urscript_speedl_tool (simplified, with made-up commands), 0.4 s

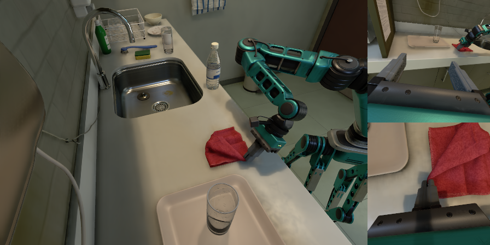R 197 566 406, -49 86 -16, -31 0 95, 2. L 704 413 111, -99 11 0, 0 5 100, 94. Camera 592, -4 69 72, 100 5 0

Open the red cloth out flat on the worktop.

right: speedl(in_tool([0.034, 0.016, -0.055, 0.00, -0.07, 0.00]), a=5)
right: rq_move(243)
left: speedl(in_tool([0.000, 0.000, 0.000, 0.00, 0.00, 0.00]), a=5)
left: rq_move(0)
